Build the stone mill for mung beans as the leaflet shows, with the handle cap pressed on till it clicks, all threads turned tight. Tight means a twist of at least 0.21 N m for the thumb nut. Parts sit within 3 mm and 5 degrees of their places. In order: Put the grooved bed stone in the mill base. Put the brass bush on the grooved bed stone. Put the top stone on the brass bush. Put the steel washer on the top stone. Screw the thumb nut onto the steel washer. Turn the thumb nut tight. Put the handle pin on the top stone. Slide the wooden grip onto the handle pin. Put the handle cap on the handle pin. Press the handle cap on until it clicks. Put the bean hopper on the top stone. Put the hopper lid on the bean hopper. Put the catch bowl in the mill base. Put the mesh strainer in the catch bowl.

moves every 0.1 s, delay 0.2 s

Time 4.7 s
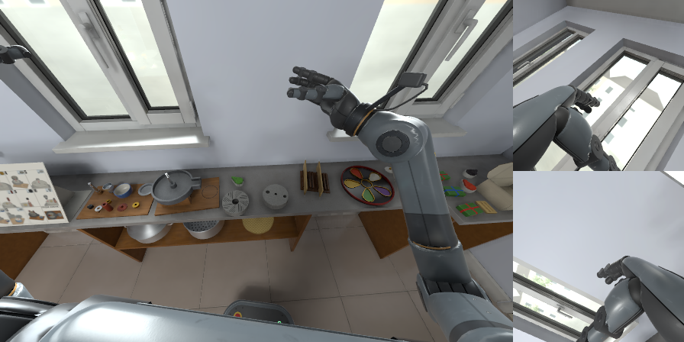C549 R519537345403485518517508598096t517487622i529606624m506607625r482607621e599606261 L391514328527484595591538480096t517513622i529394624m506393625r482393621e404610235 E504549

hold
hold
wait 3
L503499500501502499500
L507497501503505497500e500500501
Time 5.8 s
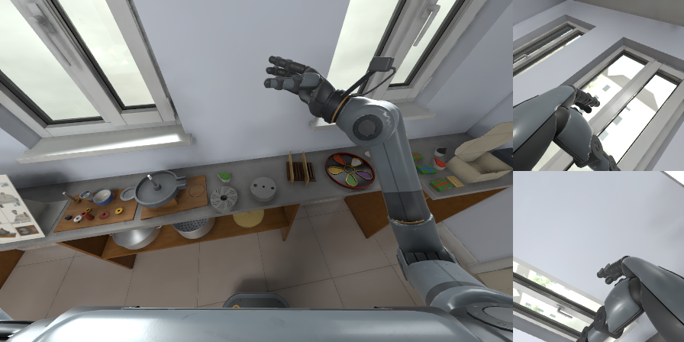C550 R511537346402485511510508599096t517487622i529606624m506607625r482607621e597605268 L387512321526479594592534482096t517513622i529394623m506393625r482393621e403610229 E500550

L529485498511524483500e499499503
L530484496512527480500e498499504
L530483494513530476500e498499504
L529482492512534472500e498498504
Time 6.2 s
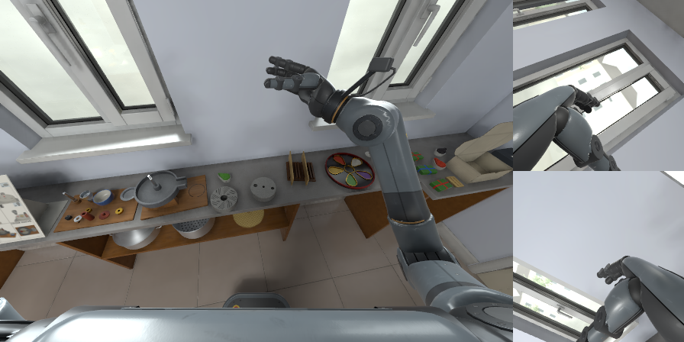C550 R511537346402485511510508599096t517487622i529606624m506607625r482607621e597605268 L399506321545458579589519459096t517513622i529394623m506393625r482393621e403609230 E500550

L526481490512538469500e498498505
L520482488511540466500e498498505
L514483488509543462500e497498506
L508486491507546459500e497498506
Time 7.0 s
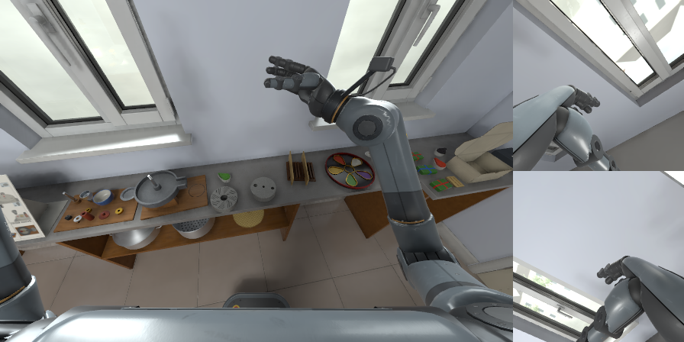C550 R511537346402485511510508599096t517487622i529606624m506607625r482607621e597605268 L414490311510401509490490401096t517513622i529394623m506393625r482393621e401608235 E500550

L488515526496552447500e499499508
L490523533495551445500e499499507
L495531540493549444500e498498506
L502538545490547442500e497497506
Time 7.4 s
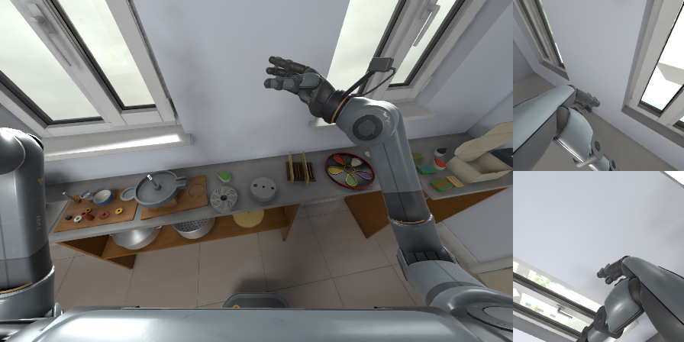C550 R511537346402485511510508599096t517487622i529606624m506607625r482607621e596605268 L407494319448420530425525439096t517513622i529394623m506393625r482393621e400607239 E500550

L509546547488544441500e497497506
L517553546485539441500e498497505
L524559543483534441500e498496505
L530563539480530441500e497496504
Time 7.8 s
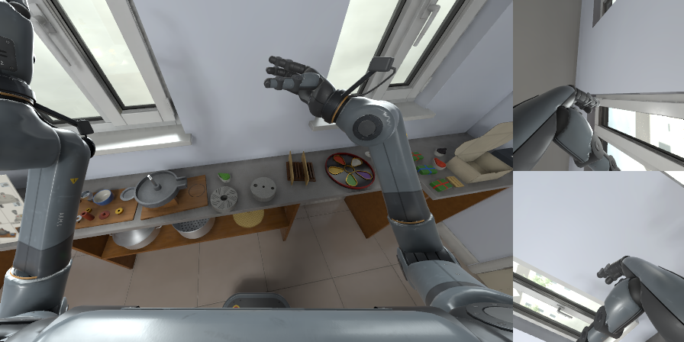C550 R511537346402485511510508599096t517487622i529606624m506607625r482607621e597605268 L407513340444483581448583481096t517513622i529394623m506393625r482393621e400606242 E500550

L535567533477524442500e497496505
L539568525474518445500e497496505
L541569517472513448500e497497505
L542569510470509452500e497497504
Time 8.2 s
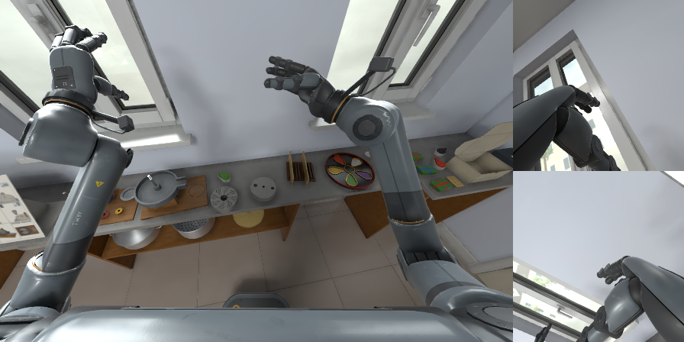C550 R511537346402485511510508599096t517487622i529606624m506607625r482607621e597605268 L422543358498540591521590461096t517513622i529394623m506393625r482393621e399605244 E500550

L542567502469504457500e497496504
L540564494468500462500e497496504
L537562488467497467500e498497504
L534557483468496473500e498497504
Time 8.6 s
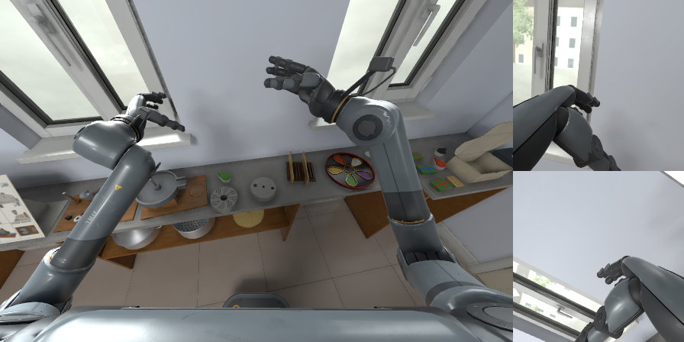C550 R511537346402485511510508599096t517487622i529606624m506607625r482607621e597605268 L442574362548559565561530427096t517513622i529394623m506393625r482393621e399604246 E500550

L530552479470495478500e498497503
L526546477471493482500e498498503
L522540476473493486500e498498504
L518534476477494490500e498498503
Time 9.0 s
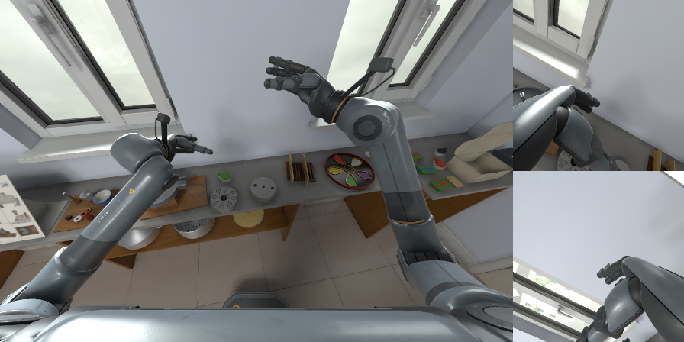C550 R511537346402485511510508599096t517487622i529606624m506607625r482607621e596605268 L458600354571558540566466433096t517513622i529394623m506393625r482393621e398604247 E500550

L515529477480495493500e499498502
L512523480483495495500e499498503
L509518484486496497500e499499503
L506513488490498498500e500500502
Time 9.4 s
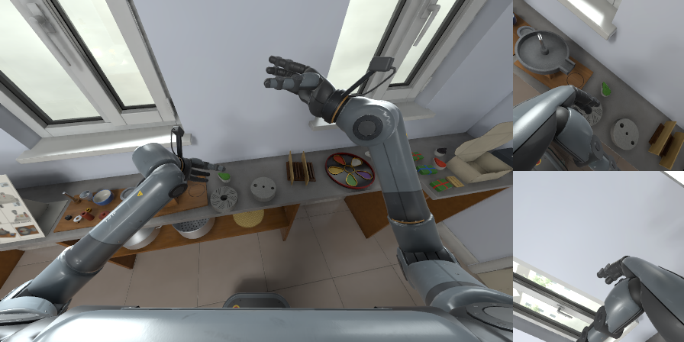C550 R511537346402485511510508599096t517487622i529606624m506607625r482607621e597605268 L467616342578557527563434459096t517513622i529394623m506393625r482393621e398603248 E500550

L503507493494499499500e500499501
L502503496e500499500
R500500500 L501501499499500500500
L500500500
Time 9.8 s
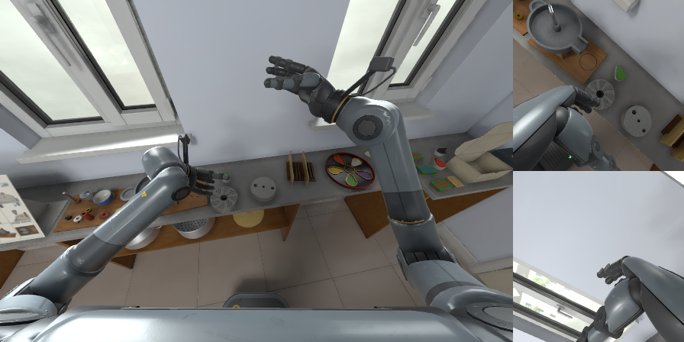C550 R511537346402485511510508599096t517487622i529606624m506607625r482607621e597605268 L470622337579558522562426473096t517513622i529394623m506393625r482393621e398603248 E500550

hold
hold
hold
R500498498499499502500
R500495497497498505500e500500500
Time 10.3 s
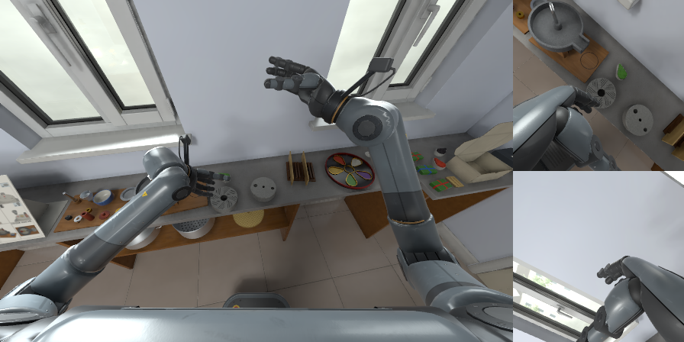C550 R511537346402485511510508599096t517487622i529606624m506607625r482607621e597605268 L470623336579558521562426473096t517513622i529394623m506393625r482393621e398603248 E500550

R499492496496497508500e501500500
R499489494494496512500e501500500
R500487492491494515500e501501499
R501485491489493518500e500501499
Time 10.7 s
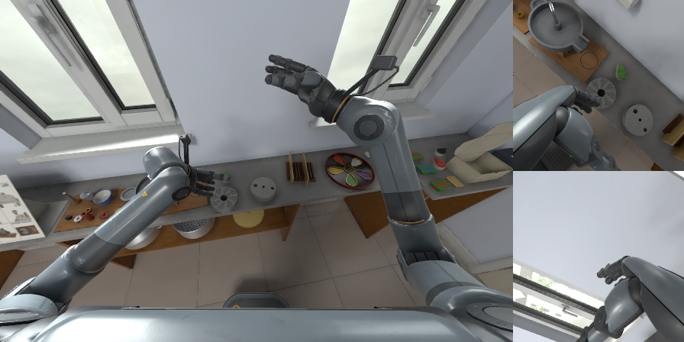C550 R511535345403478509506513599096t517487622i529606624m506607625r482607621e596605268 L470623336579558521562426473096t517513622i529394623m506393625r482393621e398603248 E500550

R502482490488492521500e500501499
R504480489486490524500e500501498
R506479490483488527500e500500498
R508478491480486529500e500500499
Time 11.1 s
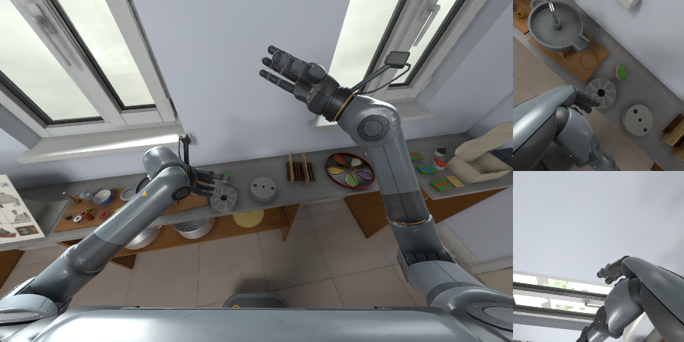C550 R512527341411454505491528595096t517487622i529606623m506607625r482607621e597605268 L470623336579558521562426473096t517513622i529394623m506393625r482393621e398603249 E500550

R511479493478484531500e500501499
R514480495476482533500e500501498
R516482497474480534500e500501498
R517485500472479535500e500501498
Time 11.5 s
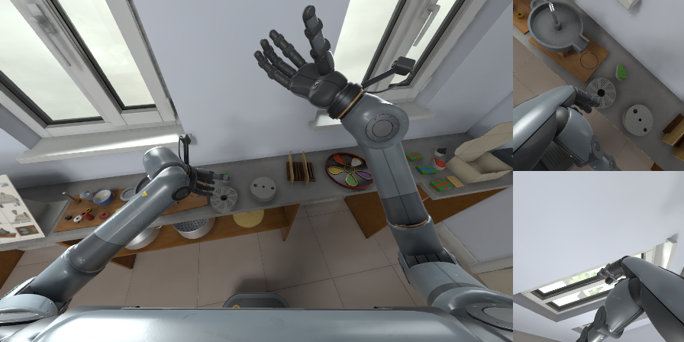C550 R517516337438422508455544578096t517487622i529606623m506607625r482607621e597605267 L470623336579558521562426473096t517513622i529394623m506393625r482393621e398603249 E500550

R518488503469477538500e499502498
R518492506468475539500e499502497
R517497509467473539500
R516502512466471540500
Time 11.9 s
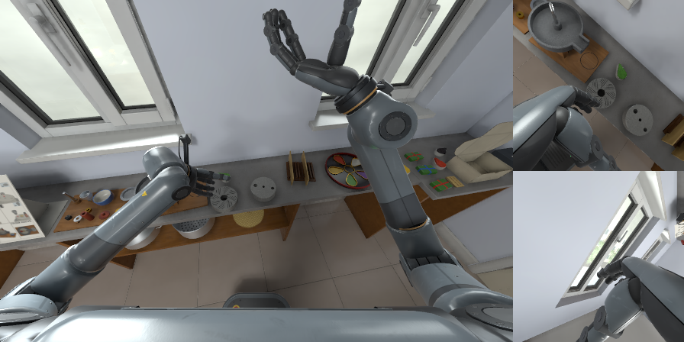C550 R526509338480408534413533538096t517487622i529606623m506607625r482607621e597606266 L470623336579558521562426473096t517513622i529394623m506393625r482393621e398603249 E500550

R514506513465471542500
R511510514464471542500
R508515515464470543500e502500498
R506519516463470544500e502500497
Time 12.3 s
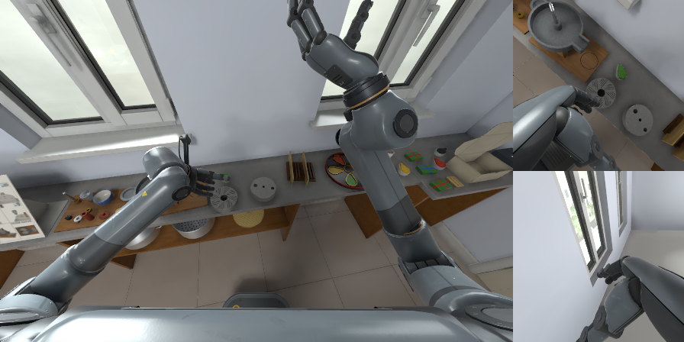C550 R534510345507435576403479491096t517487622i529606623m506607625r482607621e597606265 L470623336579558521562426473096t517513622i529394623m506393625r482393621e398603248 E500550

R503521515463471544500e501501497
R499524514462473545500e500501497
R496526513463475544500e500501498
R493527511463477544500e501501497
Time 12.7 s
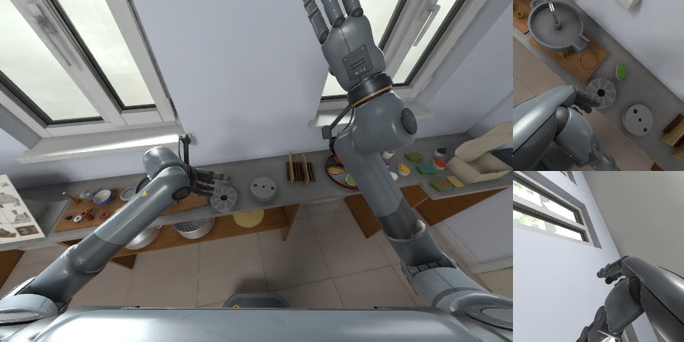C550 R536520352490488599446417485096t517487622i529606623m506607625r482607621e598607263 L470623336579558521562426473096t517513622i529394623m506393625r482393621e398603248 E500550

R491529509463479544500e501501497
R491530507463482543500e501501497
R490531506463485541500e501501498
R489531504463488538500e501500498
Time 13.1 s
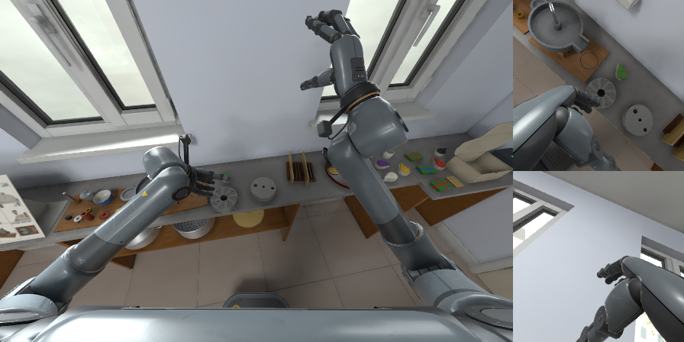C550 R532534357450523583509406532096t517487622i529606623m506607625r482607621e598607262 L470623336579558521562426473096t517513622i529394623m506393625r482393621e398603248 E500550

R488532503463490536500e501500498
R489537502463493534500e502500497
R493551502459498529500e505499494
R500569500455503521500e509497491
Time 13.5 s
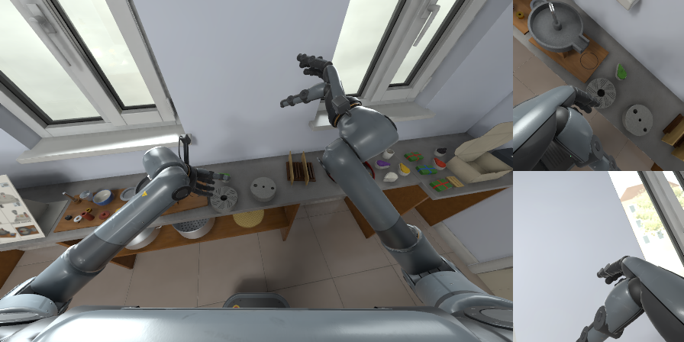C550 R525548358420524555541455579096t517487622i529606623m506607625r482607621e598607261 L470623336579558521562426473096t517513622i529394623m506393625r482393621e398603249 E500550

R507581495455506512500e513495489
R511580488459507504500e513495489
R513574482462507500500e512494490
R514565478466507499500e511494491
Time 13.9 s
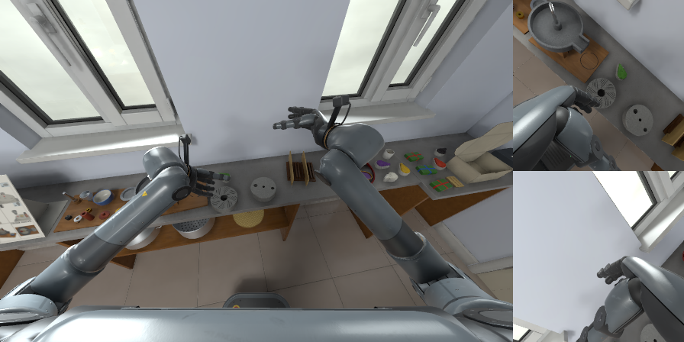C550 R525577357413527541548528583096t517487622i529606623m506607625r482607621e602607257 L470623336579558521562426473096t517513622i529394623m506393625r482393621e398603248 E500550

R513555476471507498500e509495492
R512546475475506497500e508495494
R510537477479505497500e506495495
R509528480483504497500e505496496
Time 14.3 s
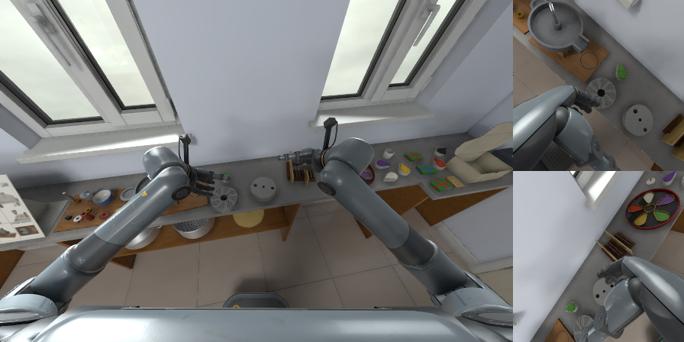C550 R530607347417546531555564553096t517487622i529606623m506607625r482607621e606605252 L470623336579558521562426473096t517513622i529394623m506393625r482393621e398603249 E500550

R507520484487503498500e504498498
R505514489492502498500e503498499
R503507495496500499500e501499500
Re500499500
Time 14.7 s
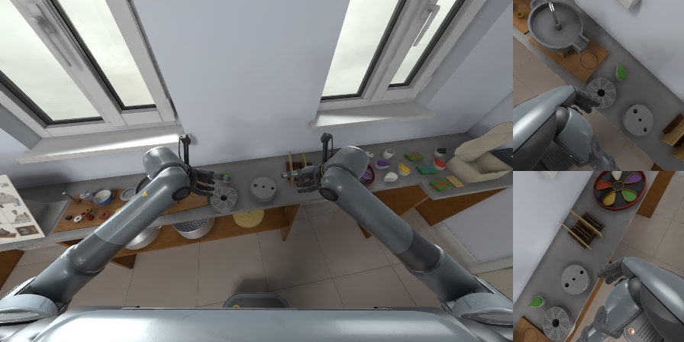C550 R534621338420556522561574530096t517487622i529606623m506607625r482607621e609603250 L470623336579558521562426473096t517513622i529394623m506393625r482393621e398603249 E500550

hold
hold
hold
Lt501500500i500499500
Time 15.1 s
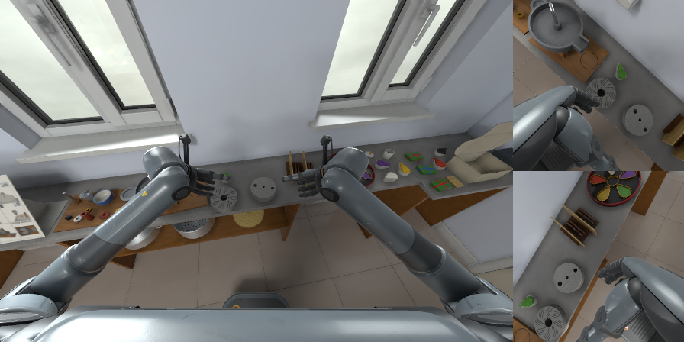C550 R535623337421558520561574528096t517487622i529606623m506607625r482607621e609603249 L470623336579558521562426473096t517513622i529394623m506393625r482393621e398603249 E500550

Lt518488503i501490496m500495499r500499500
Lt546460498i503476486m500479495r499489496
Lt555428480i504468477m500466487r498479490
Lt533415463i503472476m500461476r497471482
Lr497475481
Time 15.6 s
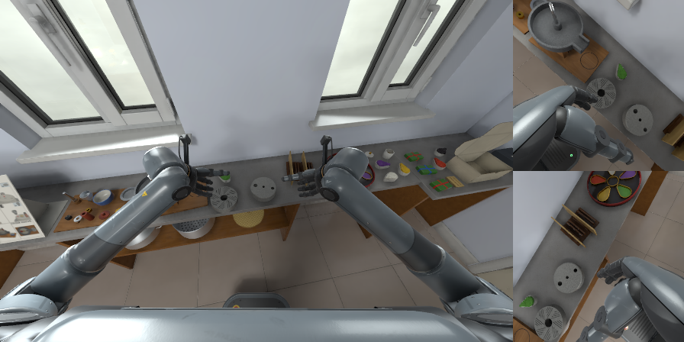C550 R535623337421558520561574528096t517487622i529606623m506607625r482607621e609603249 L470623336579558521562426473094t551489624i531379616m506379622r481386619e398603248 E500550

Lt494469482m500487488r498483484
Lt494489493i501494492m500494494r499490489
Li501494493
hold
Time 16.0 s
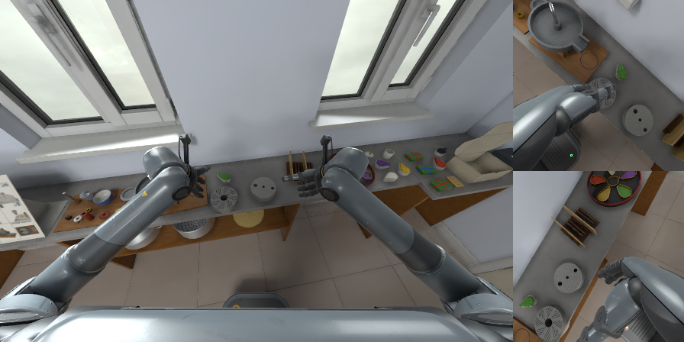C550 R535623337421558520561574528096t517487622i529606623m506607625r482607621e609603249 L470623336579558521562426473047t573416588i533359599m506345599r478356597e398603248 E500550

Rt502501500i500502499 Lr500499499
Rt521510502i501511495m500507499r500502499
Rt548544496i503524486m500522494r499512495
Rt554575478i504531479m500535485r497525487
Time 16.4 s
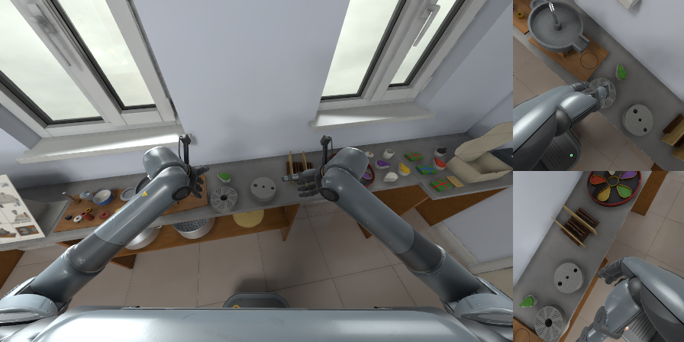C550 R535623337421558520561574528096t519488622i529606623m506607625r482607621e609603249 L470623336579558521562426473048t571413586i534355594m506343597r478352593e398603248 E500550

Rt532582465i503526478m500539476r497533479
Rm500525481r497526480
Ri501510488m500513487r498515484
Rt495511494i501507491
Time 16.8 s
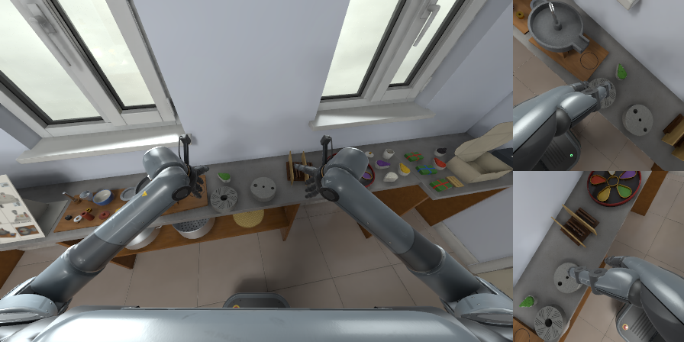C550 R535623337421558520561574528060t579567598i533638603m506650605r479638604e609603249 L470623336579558521562426473048t571413586i534355594m506343597r478352593e398603248 E500550

Rt496507496
R497501501i500499500m500496505r500498502 L499501501i500503503m500504505r500504505
R490504503i499494506m500489512r501493507 L497505502500499500500i499508509m500510511r501510511
R481509507500499500500i499493507m500489512r501492508 L494510505500498500500i499509509m500511512r501512512
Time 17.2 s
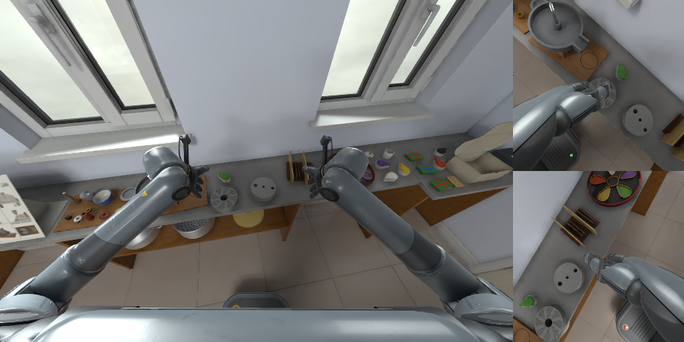C550 R535623337421558520561574528047t572586587i533643597m506657597r478645597e609603250 L470623336579558521562426473048t571413586i534355594m506343597r478352593e398603249 E500550

R470513511500498500500i499494505m500488511r501494505 L491516509500497500500i499506505m500513512r501513512
R462517514500497500500i499495503m500483512r501495504 L489520511501496500500i499505503m500516512r502519513
R458519516500496500500i499495503m500481512r501495503 L487522512500496500500i500504502m500519512r502523513
R456520516500496500500i499495502m500476512r501494503 L486523513500496500500i499505502m500524512r501511507
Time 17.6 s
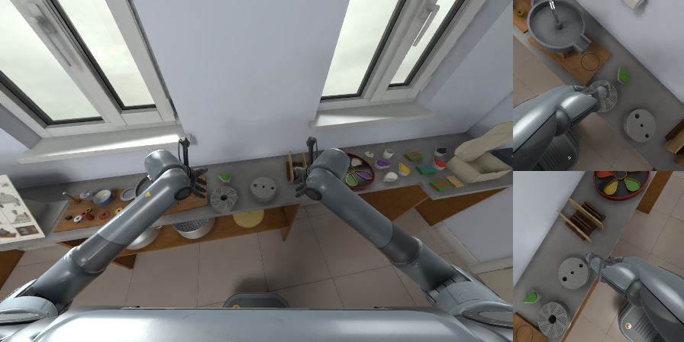C550 R525627340420558518560574529033t571587586i532631609m506642612r479632610e604605255 L467628340578558524563426475034t571413586i532368608m506358613r479367608e398603248 E500550

R456520516500497500500i499494502m500487506r501493503 L486523513500495500500i499506502m500512506r501512505
R456520516500497500500i499489504m500490504r501492502e470503526 L487523512500495500500i499511505m500510504
R456520516500497500500r501487504e470501525 L487523512501496500500i499509504
R457520516500497500500i499489505r501492502e467501522 L487523512500496500500i499511505
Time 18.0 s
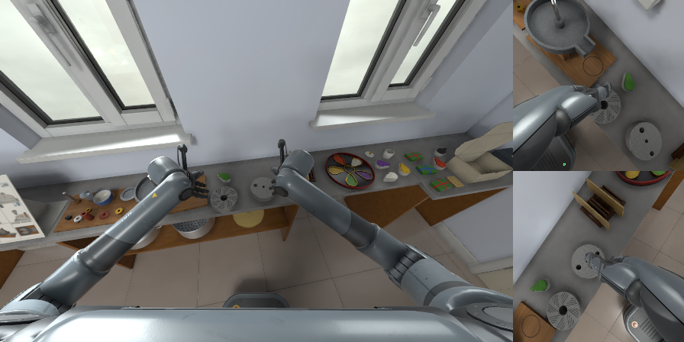C550 R505636347419558513559574532017t571587586i531622614m506618625r481622617e591609266 L461638345576558529564426480018t571413586i531377613m506381625r481387619e399605246 E500550

R457519516501497500500i500499501r500499500e465499520 L488523512500496500500i500501500m500501500r500501501
R457520516501497500500t499501499i500496502m500496501r500496502e464497520 L489523513500496500500t499499500i500503501m500503501r500504501
R458521517500497500500t497502499i499494502m500493502r501492503 L490523514500496500500t501500500i499505502m500500499r500501500
R463522517500497500500t497502499i499492502m500491502r501491503 L492522514m500499500r500499500
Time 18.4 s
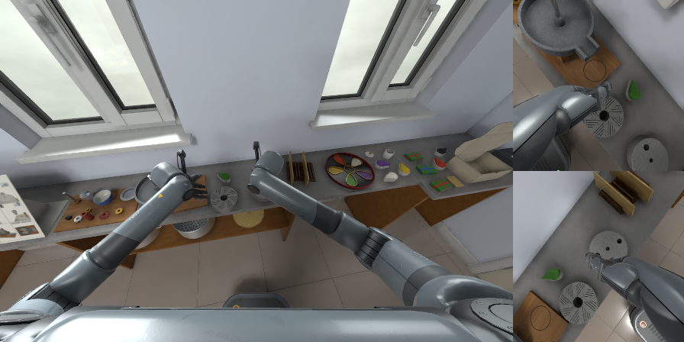C550 R486645354419558509557574536010t571587586i530613618m506615627r481613619e577609277 L455649351575557533565426483011t571413586i530386617m506385627r482392621e401607246 E500550

R475523517t501499500i500498500m500504499r500499500 L495519511
R486522515 L497514509500499501500r500499500
R494517511 L499510506t499500500e502500506
R499511507500500500500 L500506504
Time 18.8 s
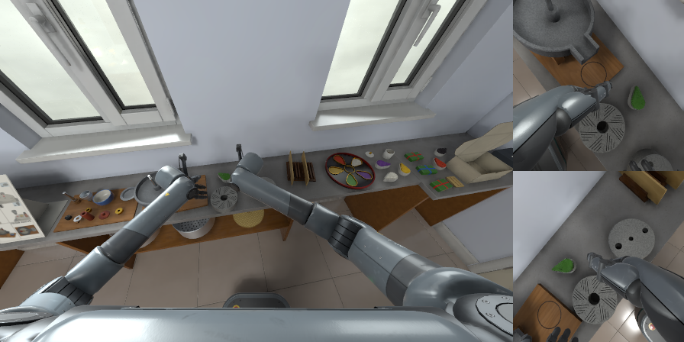C550 R472655361419558506556574538004t569588585i529607620m506611628r482606622e562607283 L452658356574558535565426485009t572413586i529391620m506384627r482391621e404608249 E500550

hold
R501501501 L500500500
hold
hold
